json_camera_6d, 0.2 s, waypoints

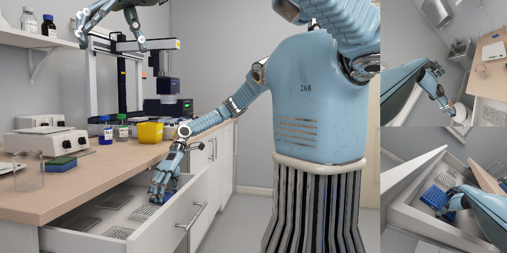R -69 250 1066, 11 97 21, -44 24 -87, 87, tips 26 77 125, 24 181 111, 6 180 112, -13 177 109, -29 167 91. L -173 -188 645, 0 99 12, 89 -5 44, 108, tips 16 -23 126, 25 -155 127, 6 -155 127, -11 -156 122, -28 -156 103. Camera 392, 0 -99 -12
{"right": {"position": [-0.069, 0.250, 1.066], "rotation": [0.894, 0.001, -0.449, -0.436, 0.238, -0.868], "gripper": 0.087, "thumb": [0.026, 0.077, 0.125], "index": [0.024, 0.181, 0.111], "middle": [0.006, 0.180, 0.112], "ring": [-0.013, 0.177, 0.109], "little": [-0.029, 0.167, 0.091]}, "left": {"position": [-0.173, -0.188, 0.645], "rotation": [-0.447, -0.105, 0.888, 0.894, -0.053, 0.444], "gripper": 0.108, "thumb": [0.016, -0.023, 0.126], "index": [0.025, -0.155, 0.127], "middle": [0.006, -0.155, 0.127], "ring": [-0.011, -0.156, 0.122], "little": [-0.028, -0.156, 0.103]}}

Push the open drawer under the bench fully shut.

{"right": {"position": [-0.069, 0.249, 1.065], "rotation": [0.893, 0.001, -0.449, -0.436, 0.238, -0.868], "gripper": 0.095, "thumb": [0.025, 0.069, 0.126], "index": [0.024, 0.181, 0.111], "middle": [0.006, 0.181, 0.112], "ring": [-0.013, 0.177, 0.109], "little": [-0.029, 0.167, 0.091]}, "left": {"position": [-0.173, -0.186, 0.645], "rotation": [-0.447, -0.105, 0.888, 0.894, -0.053, 0.444], "gripper": 0.108, "thumb": [0.016, -0.023, 0.126], "index": [0.025, -0.155, 0.127], "middle": [0.006, -0.155, 0.127], "ring": [-0.011, -0.156, 0.122], "little": [-0.028, -0.156, 0.103]}}
